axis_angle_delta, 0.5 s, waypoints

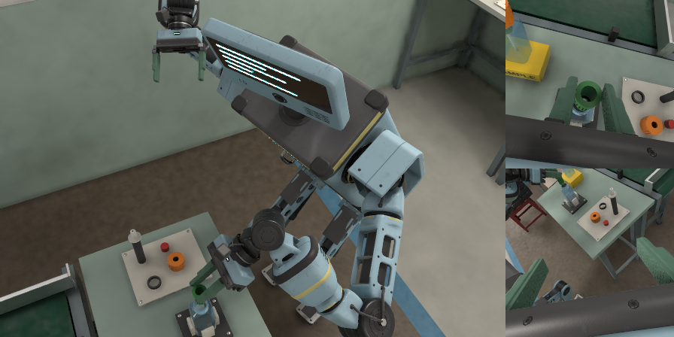R 316 -279 366, 52 60 -60, 68 -72 -13, 110. L 590 166 186, 74 -21 -64, -26 -97 1, 31. Base. Camera 822 595 1109, -44 -50 -74, -76 65 1

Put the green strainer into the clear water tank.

right position: 0.0 0.0 0.0
left position: 0.3 -0.1 -3.6; rotation: 0.54 -0.54 -0.64 0.8; gripper: 0.0
base: -0.1 0.0 0.0
